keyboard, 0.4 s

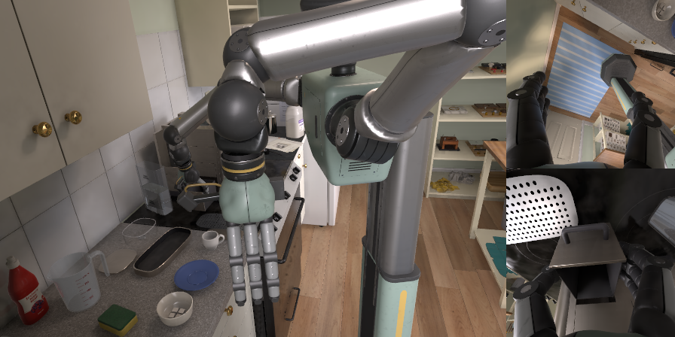R -307 681 1322, 9 95 29, -94 -1 35, 81, tips 0 -52 145, 23 46 146, 0 46 146, -23 47 146. L -29 343 432, 0 100 0, -7 0 100, 126, tips 0 76 145, 23 -74 147, 0 -74 147, -23 -74 147. Base. Camera 790, -3 41 91, 100 9 0

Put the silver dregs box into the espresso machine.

R> d1 r3 w5 x15
